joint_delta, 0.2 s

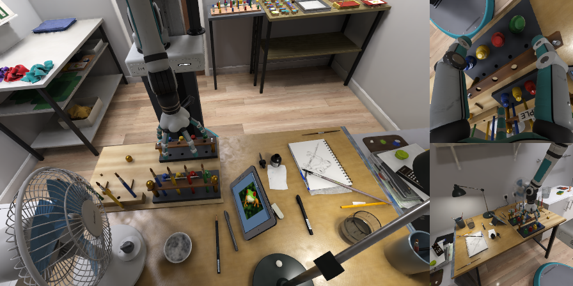R joints -15 25 126 1 28 14, 463 107 119, 1 1 -100, 100 0 1, 158, tips 0 -88 147, 85 -28 147, 53 72 147, -52 72 147, -85 -28 147. Torso joints 698. Base. Camera 964 244 668, -65 -2 -76, 6 100 -7

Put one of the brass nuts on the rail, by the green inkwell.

R503482503499516483487t500511500i491503500m495493500r505493500l509503500 B500500500
